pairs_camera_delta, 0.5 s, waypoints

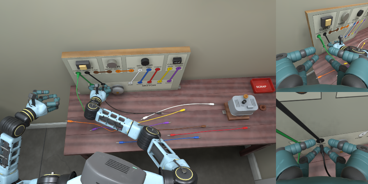R -202 -30 1204, 10 -55 83, 99 11 -6, 25, tips 19 -21 109, 19 21 110, -19 12 132, -19 -12 133. L -381 15 958, 41 -53 74, 89 40 -21, 25, tips 19 20 109, 19 -21 109, -19 -17 131, -19 17 131. Base. Camera 1996, 0 -46 -89

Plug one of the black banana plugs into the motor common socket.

R: position x=+0 y=-4 z=+2 grip=+1 thumb thumb_x=+0 thumb_y=+0 thumb_z=+0 index index_x=+0 index_y=+0 index_z=+0 middle middle_x=+0 middle_y=-13 middle_z=-5 ring ring_x=+0 ring_y=+14 ring_z=-6 | L: position x=+0 y=+0 z=+0 grip=-1 thumb thumb_x=+0 thumb_y=-1 thumb_z=-1 index index_x=+0 index_y=+0 index_z=+0 ring ring_x=+0 ring_y=+1 ring_z=+0 | base forward=+0 left=+0 turn_left=+0.0
